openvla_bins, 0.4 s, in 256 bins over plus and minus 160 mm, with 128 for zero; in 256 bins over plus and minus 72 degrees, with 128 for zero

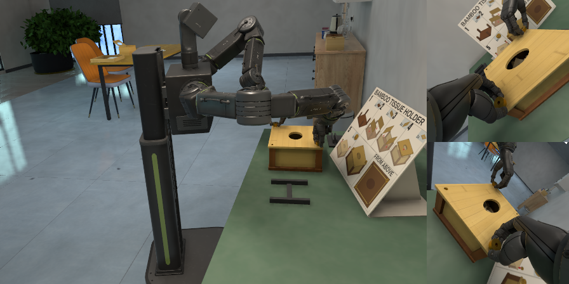R 366 2 1242, 6 93 36, -1 -36 93, 17, tips 13 25 104, 20 54 106, 5 54 105, -8 33 50, -18 33 45. L 248 -75 1453, 6 93 38, -97 -4 24, 17, tips 14 -26 104, 20 -55 105, 5 -56 105, -8 -34 49, -18 -34 44. Base. Camera 592, -6 -93 -37

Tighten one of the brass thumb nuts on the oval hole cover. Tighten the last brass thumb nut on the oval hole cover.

128 127 128 132 185 150 8 128 128 128 128 128 128 128 128 128 128 128 127 128 129 127 128 128 129 132 184 151 7 128 128 128 128 128 128 128 128 128 127 127 127 128 127 127 128 128 128
